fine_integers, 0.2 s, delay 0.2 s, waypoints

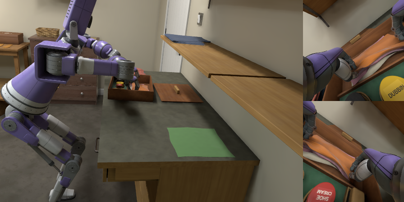R 462 127 40, 21 -2 -98, 98 -6 21, 7, tips 15 37 124, 21 58 125, 4 60 125, -13 59 122. L 475 317 42, 21 -2 -98, -98 7 -21, 11, tips 16 -35 124, 21 -60 125, 4 -61 125, -13 -62 122. Base. Camera 355 -1345 585, 15 91 -38, 99 -12 9
46210,12689,3958,21747,20353,2095,714,1528,3693,12385,2118,5846,12517,398,5969,12533,-1270,5930,12177,47517,31655,4169,-20383,21922,-2310,1081,1553,-3516,12366,2088,-6048,12477,408,-6146,12465,-1290,-6216,12179,0,0,0

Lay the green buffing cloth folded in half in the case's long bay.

46210,12689,8958,21805,20441,2007,2425,1528,2593,12385,2107,6904,12547,406,6889,12542,-1271,6918,12174,47517,31655,9169,-20373,21930,-2325,2645,1499,-2468,12442,2088,-6877,12553,409,-6801,12556,-1291,-6986,12177,10,52,2
